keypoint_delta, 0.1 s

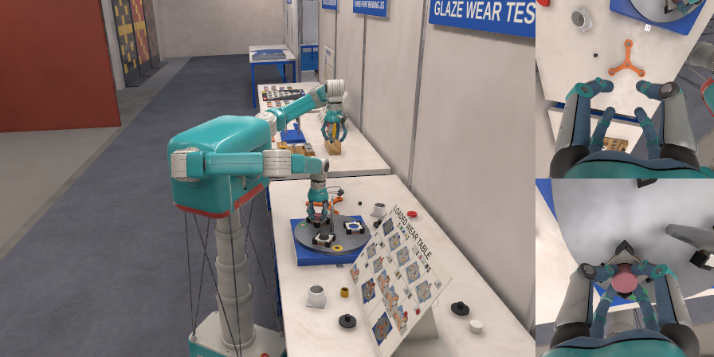R 168 815 1549, 0 100 0, -84 0 -54, 28, tips 0 -20 122, 20 0 122, 0 21 122, -21 0 122. L 258 563 1766, 1 100 1, -47 1 -88, 46, tips 0 30 124, 29 0 123, 0 -29 123, -30 0 123. Base. Camera 897, -2 38 92, 100 4 0

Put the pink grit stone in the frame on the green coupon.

R500500500488500493512500508t500504498i494500498m500494497r506500497 L500500500498500496502500504i500500500m500499500r500500500 B500500500
